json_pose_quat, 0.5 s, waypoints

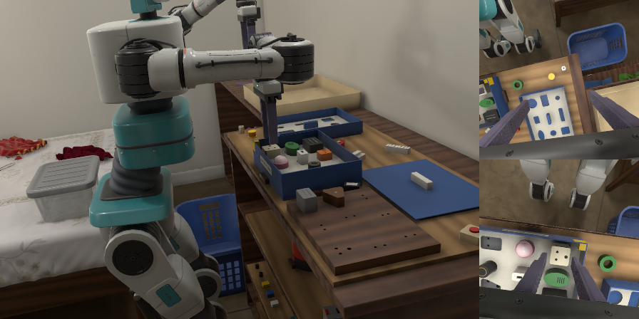R 355 49 106, 0 0 -100, -7 100 0, 52. L 369 392 290, 0 0 -100, 0 100 0, 128. Base. Camera 132 -1187 510, 10 93 -35, 99 -14 -10
{"right": {"position": [0.355, 0.049, 0.106], "rotation": [0.001, -0.034, 0.999, 0.000], "gripper": 0.052}, "left": {"position": [0.369, 0.392, 0.290], "rotation": [0.000, 0.000, -1.000, 0.000], "gripper": 0.128}, "base": [0.000, 0.000, 0.000]}

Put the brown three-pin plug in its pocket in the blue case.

{"right": {"position": [0.400, -0.130, 0.116], "rotation": [0.001, -0.038, 0.999, -0.001], "gripper": 0.067}}
